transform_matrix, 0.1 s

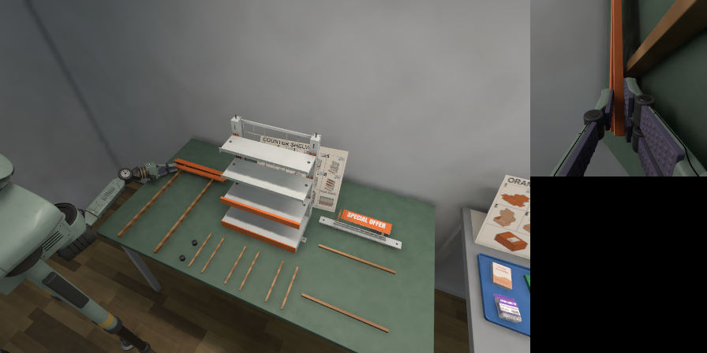R 850 161 771, 80 -56 -21, -25 0 -97, 11. Base. Camera 58 -803 1796, 64 31 -70, 42 -91 -2
matrix: -0.540 -0.252 0.803 0.850 -0.829 -0.004 -0.559 0.161 0.144 -0.968 -0.207 0.771; gripper: 0.011
base: 0.000 0.000 0.000

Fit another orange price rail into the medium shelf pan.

matrix: -0.538 -0.262 0.801 0.850 -0.830 0.001 -0.558 0.161 0.146 -0.965 -0.218 0.769; gripper: 0.000
